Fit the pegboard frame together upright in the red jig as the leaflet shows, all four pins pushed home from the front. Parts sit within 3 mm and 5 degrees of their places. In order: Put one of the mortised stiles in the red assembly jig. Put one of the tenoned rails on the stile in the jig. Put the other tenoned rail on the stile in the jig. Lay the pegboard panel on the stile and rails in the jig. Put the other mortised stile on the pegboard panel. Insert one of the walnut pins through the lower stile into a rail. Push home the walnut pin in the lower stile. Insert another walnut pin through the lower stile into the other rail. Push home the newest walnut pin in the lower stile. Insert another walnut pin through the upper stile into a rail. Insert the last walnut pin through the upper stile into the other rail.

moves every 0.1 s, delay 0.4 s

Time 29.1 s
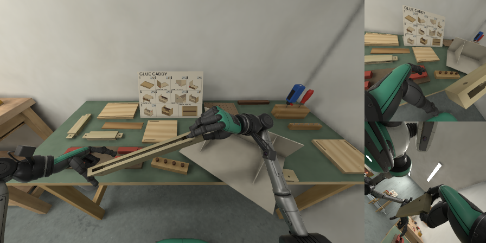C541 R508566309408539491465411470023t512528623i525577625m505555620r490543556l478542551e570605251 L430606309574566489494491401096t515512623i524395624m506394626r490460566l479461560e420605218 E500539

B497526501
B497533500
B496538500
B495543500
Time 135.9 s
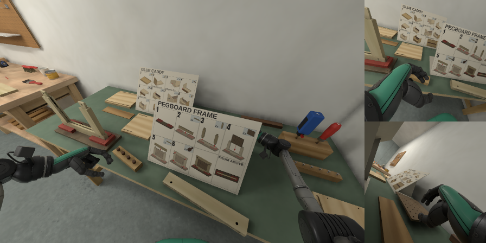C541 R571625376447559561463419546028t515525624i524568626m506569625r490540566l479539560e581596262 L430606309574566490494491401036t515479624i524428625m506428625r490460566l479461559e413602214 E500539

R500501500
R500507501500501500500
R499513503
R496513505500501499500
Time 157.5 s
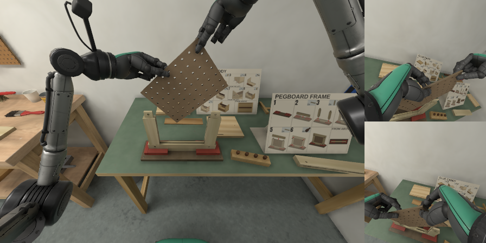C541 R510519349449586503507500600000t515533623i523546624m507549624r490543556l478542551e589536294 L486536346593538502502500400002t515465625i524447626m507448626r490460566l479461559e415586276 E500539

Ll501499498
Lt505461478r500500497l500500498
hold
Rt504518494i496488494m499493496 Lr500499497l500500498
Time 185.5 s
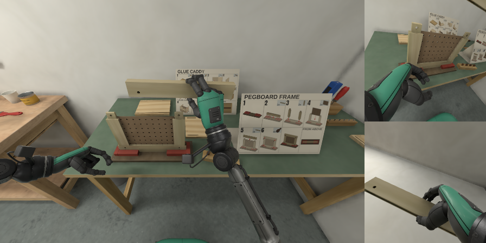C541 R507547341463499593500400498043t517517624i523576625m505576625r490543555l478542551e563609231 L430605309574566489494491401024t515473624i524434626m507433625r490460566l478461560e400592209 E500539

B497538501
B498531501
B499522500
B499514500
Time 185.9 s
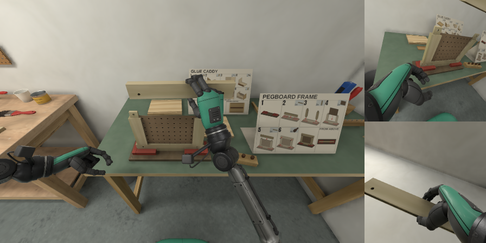C541 R507547341463499593500400498044t515517624i523576625m507576625r490543555l478542551e563609231 L430605309574566489494491401024t515473624i524434626m507433625r490460566l478461560e401592208 E500539

hold
hold
hold
hold
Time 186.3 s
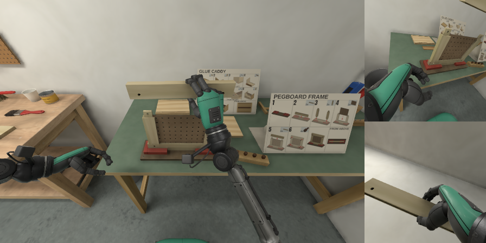C541 R507547341463499593500400498044t515517624i523576625m507576625r490543555l478542551e564609231 L430606309574566489494491401024t515473624i524434626m507433625r490460566l478461560e402592208 E500539

hold
L509481500500502497500t500501500i500499500m500499500
L520462500500505494500t500507500i500493500m500494500
L526451500500506494500t500511500i500489500m500490500
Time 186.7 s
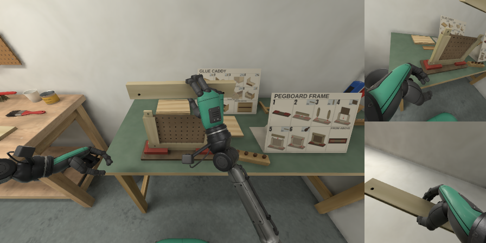C541 R507547341463499593500400498044t515517624i523576625m507576625r490543555l478542551e562609231 L430605309574566489494491401024t515473624i524434626m507433625r490460566l478461560e400592209 E500539

L527452500500506495500
L526452500500506496500
R499499500 L526452500500507497500
L526451500500507499500
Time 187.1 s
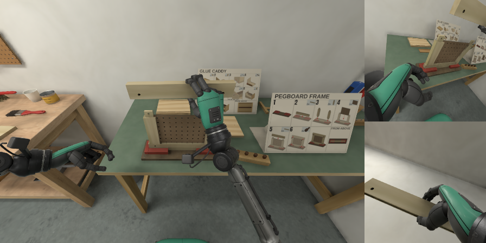C541 R507547341463499593500400498044t515517624i523576625m507576625r490543555l478542551e563609231 L437593309577562485488492401036t515479624i524427626m507428625r490460566l478461560e398592213 E500539

L527452500499506500500
L527452501500505502500
L527451501500505503500
L528452502501505504500
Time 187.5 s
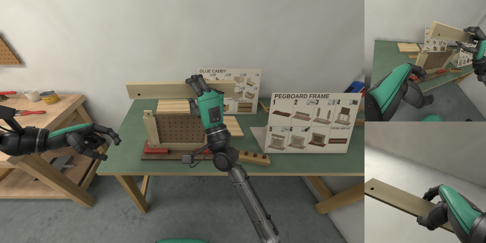C541 R507547341463499593500400498044t515517624i523576625m507576625r490543555l478542551e563609231 L448573309577559478479492403046t515484624i524422626m507423625r490460566l478461560e391588224 E500539

L527454503501504505500
L524461503501502506500e481445532
L520467503501500506500e487450526
R499499499 L518471504501500505500e497464528
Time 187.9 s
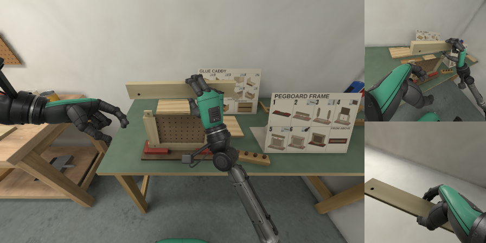C541 R507547341463499593500400498044t515517624i523576625m507576625r490543555l478542551e563609231 L459554309573563472472491405046t515484624i524422626m507423625r490460566l478461560e381574241 E500539

L519470506502499505500
L523468508503498507500
L527467510503497510500
L532467514504495512500
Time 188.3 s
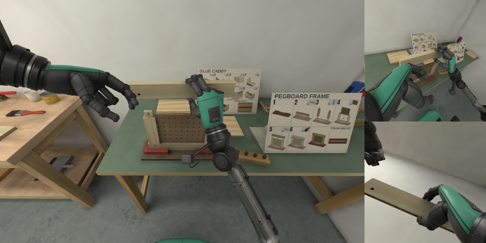C541 R507547341463499593500400498044t515517624i523576625m507576625r490543555l478542551e562610231 L467540310566569472471489405046t515484624i524422626m507423625r490460566l478461560e376555254 E500539

L535468519506493514500
L536477526508491514500
R500499500 L533490532509489513500
L527507538508490510500
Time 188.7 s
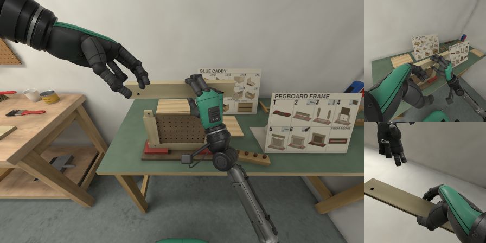C541 R507547341463499593500400499044t515517624i523576625m507576625r490543555l478542551e562610231 L477527314558578477476489404046t515484624i524422626m507423625r490460566l478461560e387547276 E500539

L520521540507491508500
L515531541505493505500
L512533539505494504500
L507524526503496502500
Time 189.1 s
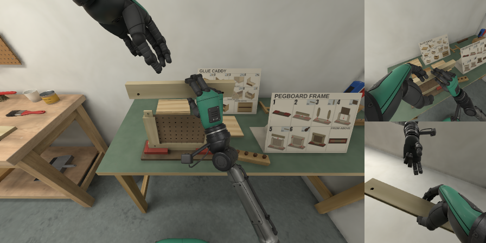C541 R507547341463499593500400498044t515517624i523576625m507576625r490543555l478542551e562610231 L490523327544589492491496401046t515484624i524422626m507423625r490460566l478461560e403535291 E500539

R500499499 L503511511
hold
L499500499501500500500
hold
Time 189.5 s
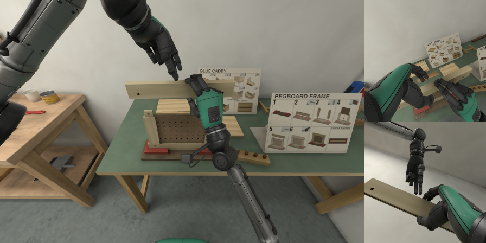C541 R507547341463499593500400499044t515517624i523576625m507576625r490543555l478542551e562610231 L495534342538592500499501400046t515484624i524422626m507423625r490460566l478461560e408538294 E500539

hold
L499506500500499498500
L499512500499498497500
L500515499499498497500
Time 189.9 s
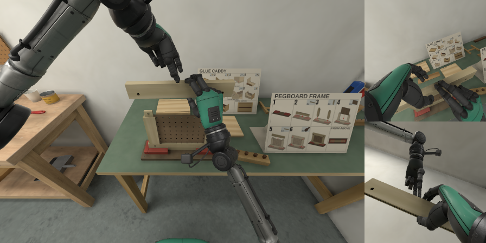C541 R507547341463499593500400498044t515517624i523576625m507576625r490543555l478542551e562610231 L495535343538592501499502400046t515484624i524422626m507423625r490460566l478461560e408538295 E500539

L502513499
L504512500
L505511500500499500500
L504508500
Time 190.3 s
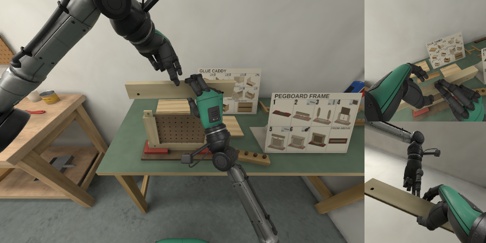C541 R507547341463499593500400499044t515517624i523576625m507576625r490543555l478542551e562610231 L495539343541591501501501400046t515484624i524422626m507423625r490460566l478461560e407541294 E500539

hold
hold
L500499499
hold
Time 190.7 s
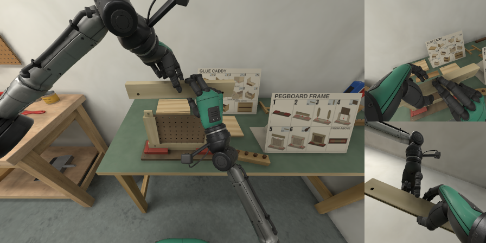C541 R507547341463499593500400499044t515517624i523576625m507576625r490543555l478542551e562610231 L496543343541591502502501400046t515484624i524422626m507423625r490460566l478461560e407543293 E500539

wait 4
Lt500495500i500506500m500505500
hold
Lt500495500i500506500m500505500
Lt500496500i500506500m500505500
Lt500496500i500506500m500505500
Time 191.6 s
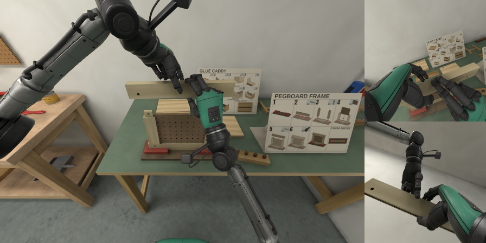C541 R507547341463499593500400499044t515517624i523576625m507576625r490543555l478542551e562610231 L497543343541591502502501400046t515484624i524423626m507423625r490460566l478461560e407543293 E500539

Lt500496500i500506500m500505500
Lt500496500i500506500m500505500
Ri499479495 Lt499496500i500506500m500505500
Lt499496500i500502500m500505500
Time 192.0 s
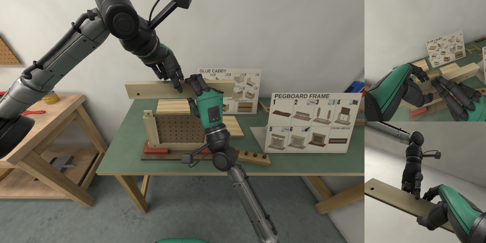C541 R507547341463499593500400499044t515517624i523576625m507576625r490543555l478542551e562610231 L497543343541591502502501400032t515478624i524431626m507430625r490460566l478461560e407543293 E500539

Lt500496500m500506500
Lt500495500m500501500
Lt500497499i499505499m499502499
Lt501493498i499507498m499504498r500500498l501499498
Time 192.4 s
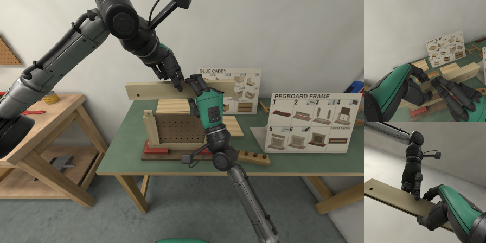C541 R507547341463499593500400498043t515518624i524575625m507575625r490543555l478542551e562610231 L497543343541591502503501400021t515473624i524437626m507436626r490460566l478461560e407543293 E500539

Lt501491497i499508498m499507497r500500497
Ll501500497
Rt506542485m498479493 Lm500505498r500500497l501500497
Lr500500497
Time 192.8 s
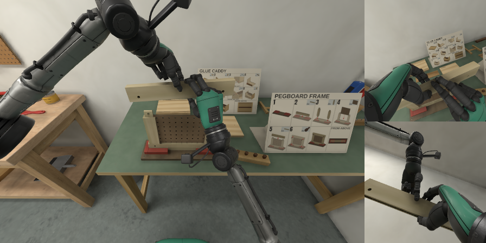C541 R507547341463499593500400498043t514518624i525575625m507576625r490543555l478542551e562610231 L497543343541591502502501400019t515471625i524437626m506437626r490460566l478461560e407543293 E500539

Lr500500497l500500498
Lr500500497l500500498
Rt503522495i499489498m499489497
Rt499500500i500499500m500499500 Lr500499497l500499498
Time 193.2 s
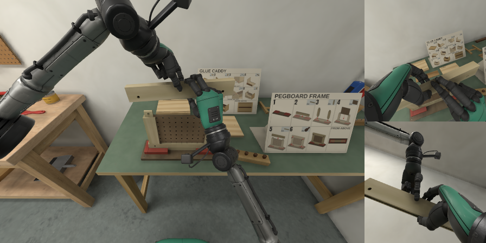C541 R507547341463499593500400498043t515518624i525575625m507576625r490543555l478542551e562610231 L497543343541591502503501400018t515471624i524438626m506438625r490460562l479460556e407543293 E500539

Rt500499500i500501500m500501500
Rt500499500i500502500m500502500
Ri500503500m500502500 Lt500491498r500499498l500499498
Rt500499500i500503500m500503500
Rt500493500i500508500m500508500r500499504l500498503
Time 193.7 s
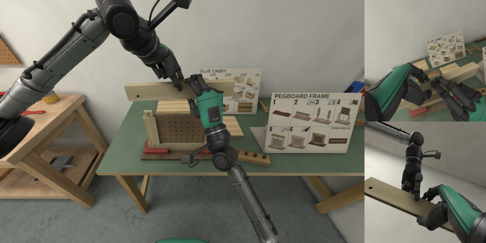C541 R507547341463499593500400498046t515515624i525576625m506576625r490543555l478542551e562610231 L497544343541591502503501400018t515471624i524438626m506438625r490459558l479460553e407543293 E500539

Rt500488500i499511500m500511500l500499503 Li499505498r499498499
Rt500491500i499507500m500507500r500498507l501497504
Rt500497500r500499504l501499505
Rt500501500r500500502l500500503
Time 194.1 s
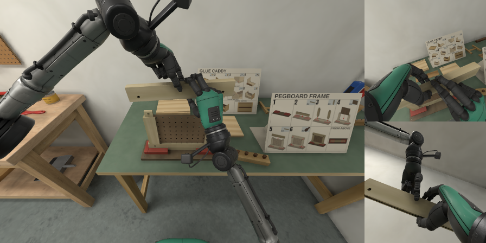C541 R507547341463499593500400498051t515513624i525579625m507579626r490543556l478542551e562610231 L497544343541591502502501400018t514472624i524439626m506439625r490458556l478459551e407543293 E500539

Rt500502500r500500502l500500503
Rr500499503l501499502
Rl501499502 Lt502490498
Rr500500502
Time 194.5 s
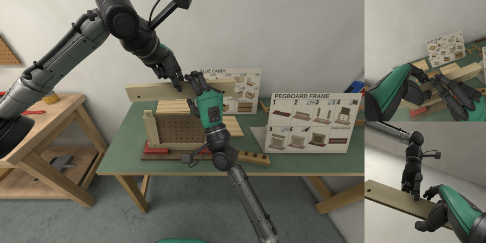C541 R507547341463499593500400498068t515504624i524588626m507588626r490541562l478539556e562610231 L497544343541591502502501400018t514472624i524439625m506439625r490457556l478459551e407543293 E500539

Rl500500501
hold
R503500493
R508500480
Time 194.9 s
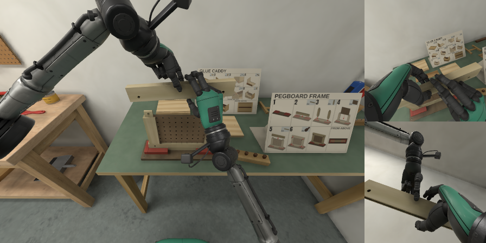C541 R507547341463499593500400498067t515506624i524588626m507588626r490540565l479539559e562610231 L497544343541591502502501400018t514472624i524439625m506439625r490457556l478459551e407543293 E500539

R512501474502503497500
R511502479505508492500
R508503488507512489500 L501498499
R505504495507514487500 L500497501
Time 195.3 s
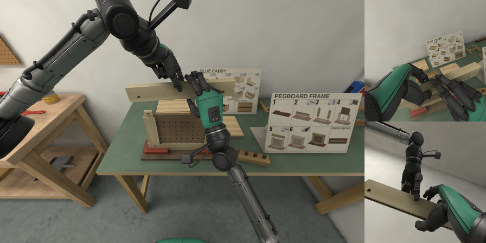C541 R507547339463499593500400499067t515506624i524588626m507588626r490540566l479539560e564609228 L497544343541591502502501400018t514472624i524439625m506439625r490457556l478459551e407543293 E500539

R505504497507514487500 L500497503
R505504497507513487500 L500496503500501500500
R505504496507513487500 L501496502501501501500
R506504497508513487500 L501496501
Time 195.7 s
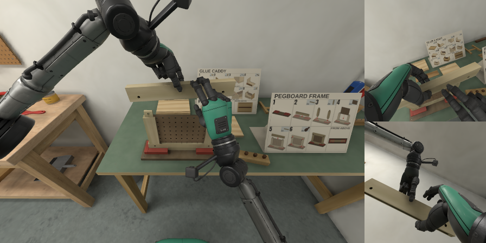C541 R512548332474496596488401493067t515506624i524588626m507588626r490540566l479539560e565609220 L497543343541591502502501400018t514472624i524439625m506439625r490457556l478459551e407543294 E500539

R506504497508513487500 L501496501
R506505497507513487500 L500496502
R506505497507513487500 L500497503
R506505497507512487500 L500498503500501501500
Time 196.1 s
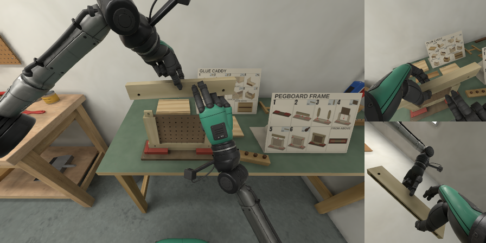C541 R514550330492490599468406488067t515506624i524588626m507588626r490540566l479539560e565608217 L497542344541591502502502400018t514472624i524439625m506439625r490457556l478459551e408542294 E500539

R506505497508512486500 L501498503
R506505498508512486500 L501499503
R506505498508512486500 L501500503t503490497
R506505498507512486500 L501501503501500501500
